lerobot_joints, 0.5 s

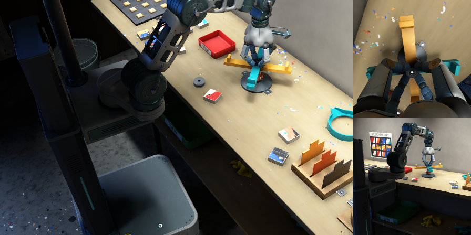R joints 68 -76 34 79 0 67 -169, 574 -82 929, 0 0 -100, -100 3 0, 23, tips 0 -21 156, 21 0 156, 0 22 157, -22 0 157. Torso joints 559. Base. Camera -104 -1188 1961, 21 67 -71, 92 -38 -9
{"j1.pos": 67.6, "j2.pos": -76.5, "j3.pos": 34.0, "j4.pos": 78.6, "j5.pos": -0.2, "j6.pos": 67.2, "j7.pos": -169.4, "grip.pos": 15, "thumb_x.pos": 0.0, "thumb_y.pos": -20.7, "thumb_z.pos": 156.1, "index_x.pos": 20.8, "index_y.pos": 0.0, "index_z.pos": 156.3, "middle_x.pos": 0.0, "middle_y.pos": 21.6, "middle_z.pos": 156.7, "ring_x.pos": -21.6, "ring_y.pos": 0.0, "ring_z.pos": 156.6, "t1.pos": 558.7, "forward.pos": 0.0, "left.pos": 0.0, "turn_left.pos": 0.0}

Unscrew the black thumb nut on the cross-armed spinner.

{"j1.pos": 68.1, "j2.pos": -77.1, "j3.pos": 34.2, "j4.pos": 77.7, "j5.pos": -0.2, "j6.pos": 68.0, "j7.pos": -155.7, "grip.pos": 21, "thumb_x.pos": 0.0, "thumb_y.pos": -26.7, "thumb_z.pos": 156.1, "index_x.pos": 27.0, "index_y.pos": 0.0, "index_z.pos": 156.3, "middle_x.pos": 0.0, "middle_y.pos": 26.7, "middle_z.pos": 157.2, "ring_x.pos": -26.6, "ring_y.pos": 0.0, "ring_z.pos": 157.3, "t1.pos": 557.9, "forward.pos": 0.0, "left.pos": 0.0, "turn_left.pos": 0.0}
